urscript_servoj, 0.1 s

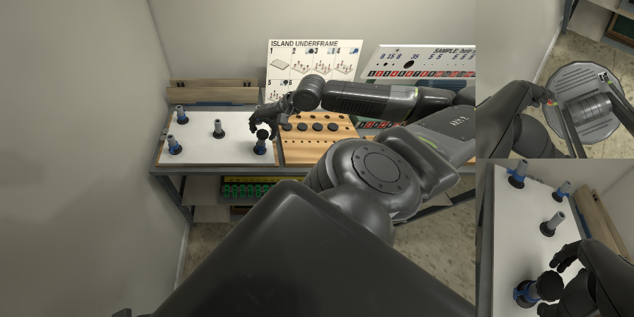R joints 95 113 -108 128 74 -44 10, 289 -443 949, -1 0 -100, 99 15 -1, 54, tips 15 12 125, 23 81 126, 6 82 126, -10 40 66, -21 39 59. L joints -34 10 -4 139 22 -102 29, 101 145 790, -61 -35 -71, -75 -2 66, 96, tips 15 12 123, 21 -106 124, 4 -106 125, -13 -107 122, -28 -104 102. Torso joints 338. Base. Head -46 54. Camera 44 -55 1420, 40 -42 -81, -72 -69 1
servoj([1.6521, 1.9776, -1.8895, 2.2254, 1.2896, -0.7596, 0.1730]) # right
rq_move(112) # right
set_thumb([0.015, 0.012, 0.125]) # right
set_index([0.023, 0.081, 0.126]) # right
set_middle([0.006, 0.082, 0.126]) # right
set_ring([-0.010, 0.040, 0.066]) # right
set_little([-0.021, 0.039, 0.059]) # right
servoj([-0.5991, 0.1825, -0.0721, 2.4288, 0.3909, -1.7726, 0.4983]) # left
rq_move(0) # left
set_thumb([0.015, 0.012, 0.123]) # left
set_index([0.021, -0.106, 0.124]) # left
set_middle([0.004, -0.106, 0.125]) # left
set_ring([-0.013, -0.107, 0.122]) # left
set_little([-0.028, -0.104, 0.102]) # left
set_torso([0.338])
set_base([0.000, 0.000, 0.0000])
set_head([-0.8031, 0.9419])

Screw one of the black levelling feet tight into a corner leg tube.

servoj([1.6733, 1.9447, -1.8817, 2.0952, 1.7069, -0.7970, -0.4611]) # right
set_thumb([0.015, 0.013, 0.125]) # right
servoj([-0.5992, 0.1824, -0.0718, 2.4334, 0.3912, -1.7763, 0.4997]) # left
set_torso([0.336])
set_base([0.000, 0.000, -0.0001])
set_head([-0.8007, 0.9393])
